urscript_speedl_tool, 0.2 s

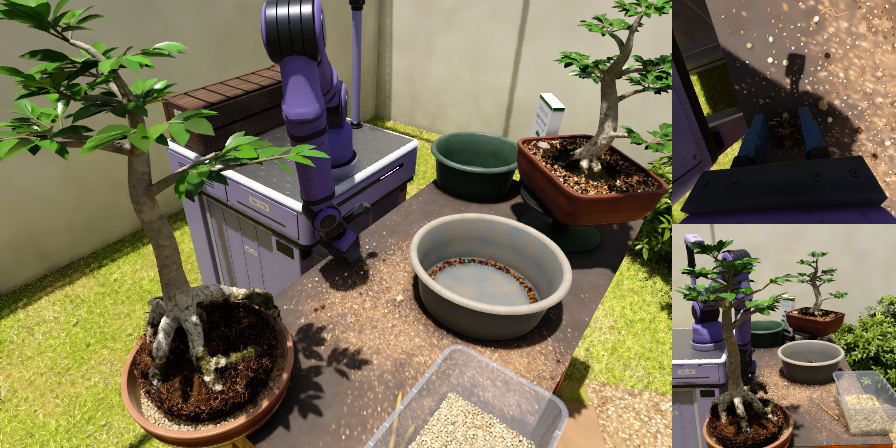R 20 749 955, 34 89 32, 68 0 -73, 37. Camera 788, -1 57 82, 100 1 0

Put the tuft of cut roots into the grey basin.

speedl(in_tool([0.115, 0.075, -0.139, -0.06, 0.00, 0.11]), a=5)
rq_move(162)
